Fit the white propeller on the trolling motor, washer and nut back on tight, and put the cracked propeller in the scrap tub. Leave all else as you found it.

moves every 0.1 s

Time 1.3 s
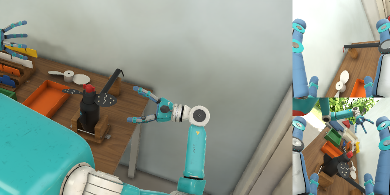C542 R508681438403507522523504597126t500427623i572500623m500572623r428500623e550716368 L392677518596512527529473408126t500573623i573500623m500427623r427500623e329727460

R500499499 L500499499
B500500496
B502500485
B504500468
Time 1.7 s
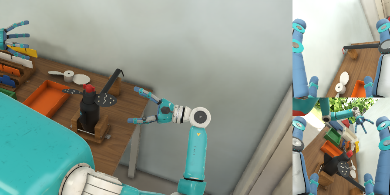C542 R509681436403507525525504597126t500427623i572500623m500572623r428500623e550716366 L396677520596512524526473407126t500573623i573500623m500427623r427500623e330727461

R501499499 L501498500 B505499453
L502499501 B506498443
R501499500 L501499501 B507497436
B508495433
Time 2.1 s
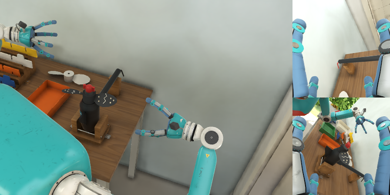C542 R520681423410507542542504590126t500427623i572500623m500572623r428500623e547716348 L423677525599512506509473404126t500573623i573500623m500427623r427500623e346727479

B508493433
L501499500 B508491439
B507489448
B506487459
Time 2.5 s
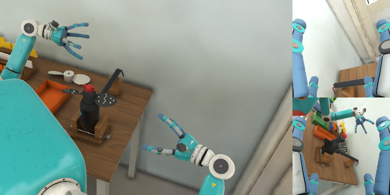C542 R527681407419507558559504581126t500427623i572500623m500572623r428500623e539716328 L452677526598512487491473404126t500573623i573500623m500427623r427500623e369727496

B506485467
B505484477
hold
R498498499 L497499498
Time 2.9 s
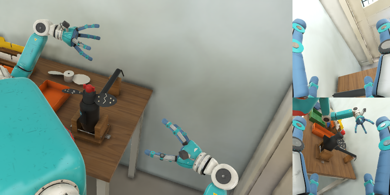C542 R529681403422507562563504578126t500427623i572500623m500572623r428500623e536716322 L460678526598512482486473405126t500573623i573500623m500427623r427500623e377727501

L498498496
hold
hold
hold
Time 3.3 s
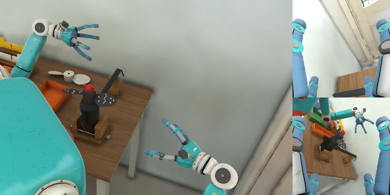C542 R529681404422507562563504578126t500427623i572500623m500572623r428500623e536716322 L460677526598512482486473405126t500573623i573500623m500427623r427500623e377727501

hold
hold
B500500500
E510502
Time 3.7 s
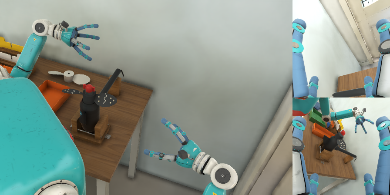C542 R529681403422507562563504578126t500427623i572500623m500572623r428500623e536716322 L460677526598512482486473405126t500573623i573500623m500427623r427500623e377727501

E534508
E568516
E600523
E621528
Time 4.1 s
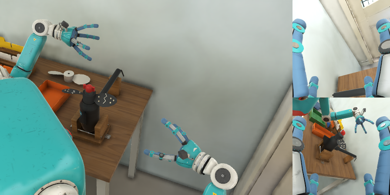C542 R529681404422507562563504578126t500427623i572500623m500572623r428500623e536716322 L460677526598512482486473405126t500573623i573500623m500427623r427500623e377727501

E626529
E613526
E585520
E550512
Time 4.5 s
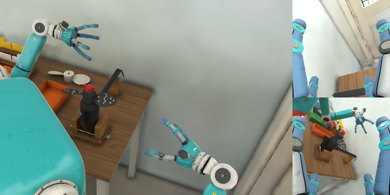C542 R529681404422507562563504578126t500427623i572500623m500572623r428500623e536716322 L460677526598512482486473405126t500573623i573500623m500427623r427500623e377727501

hold
hold
hold
hold
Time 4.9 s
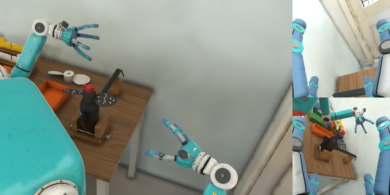C542 R529681404422507562563504578126t500427623i572500623m500572623r428500623e536716322 L460677526598512482486473405126t500573623i573500623m500427623r427500623e377727501

hold
hold
Ri501500500r499500500
Ri506500498r494500498
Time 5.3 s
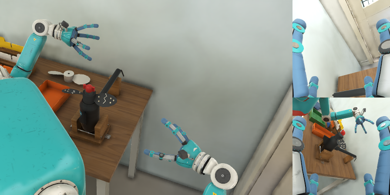C542 R529681404422507562563504578126t500427623i573500623m500572623r427500623e536716322 L460677526598512482486473405126t500573623i573500623m500427623r427500623e377727501

Ri512500494r488500494
Ri518500489r482500489
Ri517500489r483500489
Ri513500490r487500490
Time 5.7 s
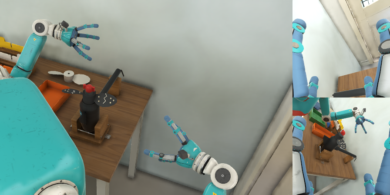C542 R529681404422507562563504578126t500427623i591500613m500572623r409500613e536716322 L460677526598512482486473405126t500573623i573500623m500427623r427500623e377727501

Ri508500494r492500494
hold
hold
R495500505498503499500t500506500m500494500 L500499496502501503500t500494500i494500500m500506500r506500500
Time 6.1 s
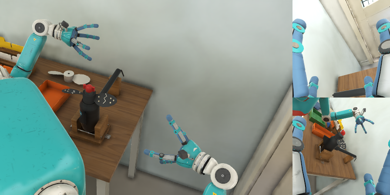C542 R529681404423508563563504577126t500428623i596500608m500572623r404500608e536716322 L460678526598513482486473405126t500573623i573500623m500427623r427500623e377727501

R491501512497506498500t500512500m500488500 L500500493504503506500t500488500i488500500m500512500r512500500
R486502518495509497500t500512500 L499500490506504510500t500488500i488500500m500512500r512500500
R483504523493512496500t500510499m500490499 L499500487507505513500t500490500i489500500m500511500r511500500
R481505526492514495500t500507500m500490500 L500500485508506514500t500494500i489500500m500511500r511500500
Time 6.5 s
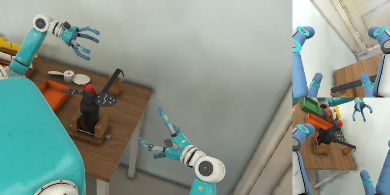C542 R523683413434518573575507566104t500442623i596500608m500559623r404500608e536716321 L460678521593530478483480403104t500559623i559500623m500441623r441500623e375721506

R480505527492515495500t500505500m500490500 L501500484508506514500t500495500i489500500m500511500r511500500
R479504528492515495500t500505500m500495500 L501501484508506515500t500495500i490500500m500510500r510500500
R479504528492515495500t500506500m500496500 L500501484508506515500t500494500i496500500m500504500r504500500
R479505528492515495500t500499500m500494500 L500501484508506515500t500493500i496500500m500504500r504500500
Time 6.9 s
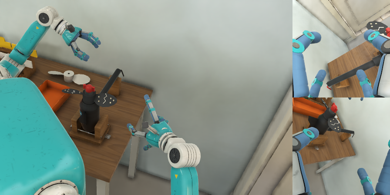C542 R515686426453532582588508547090t500448623i596500608m500551623r404500608e540711322 L460680514581553475478487403087t500552624i549500623m500451623r451500623e374710513

R480505528492515495500t500509501i497500502m500478498r503500502 L501501484509507515500t500501500i495500500m500505500r505500500
R480505528492515495500t500502500i499500500m500499500r501500500e509487531 L501500484509507515500t500491500i479500497m500521497r521500497
R480505529492515496500t500507500m500494500e506490540 L500500484508506515500t500497500i499500500m500501500r501500500
R479505529492515496500t500499499i502500498m500510500r498500498e502491547 L500501484508506515500i498500500m500502500r502500500
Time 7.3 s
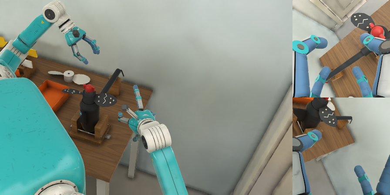C542 R506689438474544586596506526077t500453624i595500609m500543623r405500609e544705335 L461681507564573476471494405071t500546624i539500623m500461623r461500623e377697519

R480504528492515495500i501500500r499500500 L501501484509507515500i510500501m500490501r490500501e511469511
R482503525493514495500r500500501 L501501483509506515500i506500500m500494500r494500500e509464510
R485503522494512496500i501500500r499500500 L501501483508506514500e510462508
R488502516495509497500t500499500 L501501483508506514500e515464506
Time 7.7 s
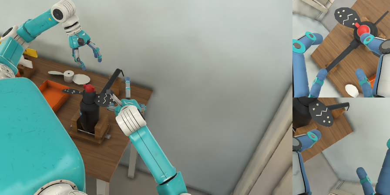C542 R499691449494554584600501507085t500451623i596500608m500549623r404500609e542700356 L461683500543588481463498407079t500547624i546500623m500454623r454500623e382682524

R492501510497506498500 L501501484508506515500e519468505
R496500504 L501502484508507515500e524472503
L501503483508507515500e526477502
R499498499500500500500e501500499 L501506483509506515500e528479500
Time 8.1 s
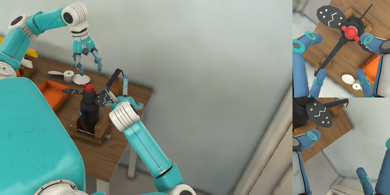C542 R498692451497556583600500503086t500450623i596500609m500549623r404500609e541699362 L461685493520597489454500411080t500547624i546500623m500454623r454500623e392669525

Re500500501 L501509484509506514500e528482498
L501514485508506513500e525488498
R500499500 L500519487506505511500e521493497
L500520491504503507500e509495499
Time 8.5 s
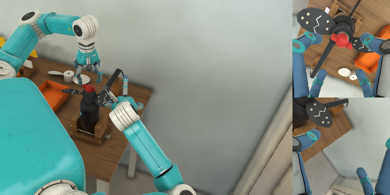C542 R498692451497556583600500503086t500450623i596500609m500549623r404500609e541699362 L461692487501600499447500415080t500547624i547500623m500454623r453500623e403663524

L499518496e500495499
L499510499500500501500e498498500
L499502499e499498500
Le500500500
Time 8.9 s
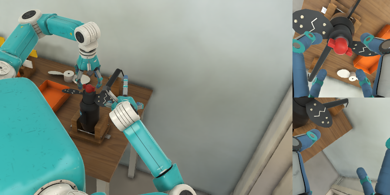C542 R498692451497556583600500503086t500450623i596500609m500549623r404500609e541699362 L461696487499600500447500415080t500547624i547500623m500454623r453500623e403662524

hold
hold
hold
R498498499 L499497499
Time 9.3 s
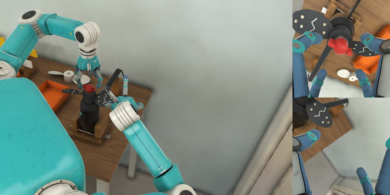C542 R498692451497556583600500503086t500450623i596500609m500549623r404500609e541699362 L461696487500600500447500415080t500547624i547500623m500454623r453500623e403662524

hold
hold
hold
L490505496e488492501
L481512493e481492501
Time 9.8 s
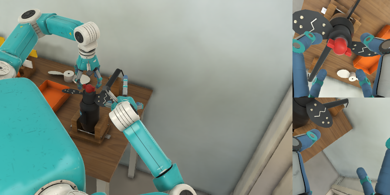C542 R498691451497556583600500503086t500450623i596500609m500549623r404500609e541699362 L460697486499600500447500415080t500547624i547500623m500453623r453500623e401660524

L483515496e482500502
R499498500 L491515503
L501509508
L506503512
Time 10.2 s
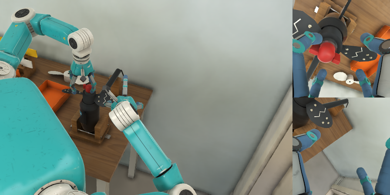C542 R498691451497556583600500503086t500450623i596500609m500549623r404500609e541698362 L456703487500600500447500415080t500547624i547500623m500453623r453500623e396661525

L507500514
L503499516
R500499500 L495498525
L486499530i497500500
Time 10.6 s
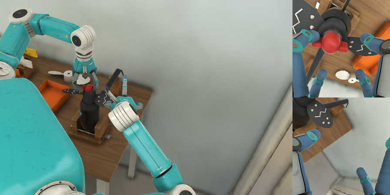C542 R498691451497555583600500503086t500450623i596500609m500549623r404500609e541698362 L456703493500600500446500416080t500547624i553500623m500453623r453500623e392661525

L474499516i493500500
L468498494i492500500
L478498476i491500500
L494498466
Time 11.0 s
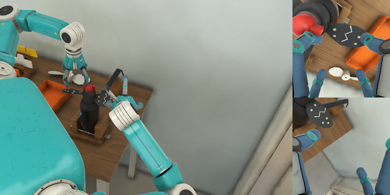C542 R498691451497556583600500503086t500450623i596500609m500549623r404500609e541698362 L446703494500600500447500415080t500547624i545500623m500453623r453500623e381658524

L514499472
L528499485i501500500
L530499505i504500501
L523499522i505500501e510501500
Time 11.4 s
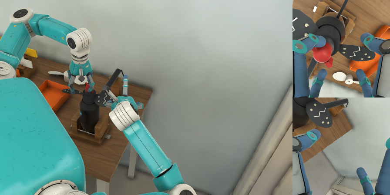C542 R498691451497556583600500503086t500450623i596500609m500549623r404500609e541699362 L456703488500600500447500415080t500547624i541500623m500453623r453500623e395662525

L503498530i506500500
L485498528i504500500
L472499513
L468499495
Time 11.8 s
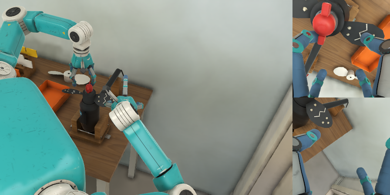C542 R498691451497556583600500503086t500450623i596500609m500549623r404500609e541698362 L452703498500600500447500415080t500547624i551500623m500453623r453500623e385659524

L477498477i496500500
L492498465
L513499470
L528499484
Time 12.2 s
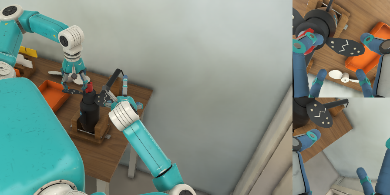C542 R498691451497556583600500503086t500450623i596500609m500549623r404500609e541698362 L449703487500600500447500415080t500547624i544500623m500453623r453500623e387659524

L530499504
L523499520
L504498528i503500500
L486498528i503500500
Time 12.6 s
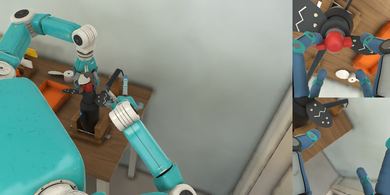C542 R498691451497556583600500503086t500450623i596500609m500549623r404500609e541698362 L457703494499600500447500415080t500547624i548500623m500453623r453500623e393662525

L472499515
L467499497
L476499478i495500500
L491498466i497500500e508497501
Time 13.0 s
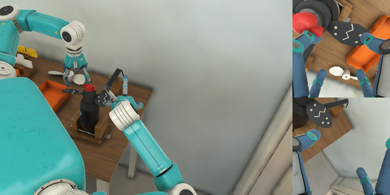C542 R498691451497556583600500503086t500450623i596500609m500549623r404500609e541698362 L447702495500600500448501415080t500547624i548500623m500453623r453500623e381658524

L512498469e530503504
L528499482e543508503
L530500503e532508501
L524499519
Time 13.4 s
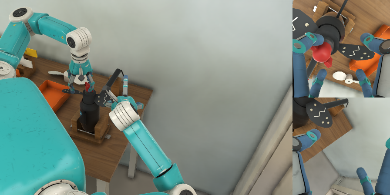C542 R498691451497556583600500503086t500450623i596500609m500549623r404500609e541698362 L455702488499600500447500415080t500547624i544500623m500453623r453500623e394660525

L505498528i503500500
L487498529
L473498516i501500499
L467498498
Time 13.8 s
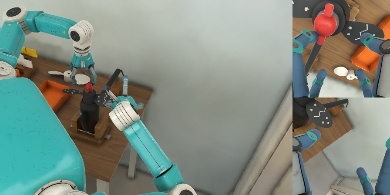C542 R498691451497556583600500503086t500450623i596500609m500549623r404500609e541699362 L452702498500600500447500415080t500547624i551500623m500453623r453500623e386660524

L476499479i496500500
L490499467i497500500
L511499469
L526499481
